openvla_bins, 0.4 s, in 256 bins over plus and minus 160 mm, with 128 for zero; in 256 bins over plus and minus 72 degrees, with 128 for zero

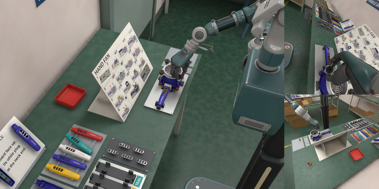R 189 -98 1644, -4 69 72, -80 41 -43, 29, tips 15 25 125, 24 69 125, 7 68 126, -10 40 66, -21 39 59. Base. Camera 1963, 5 -69 -72

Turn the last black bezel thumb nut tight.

127 128 128 132 78 77 77 128 128 128 128 128 128 128 128 128 128 128 128 128 128 128 128 128 128
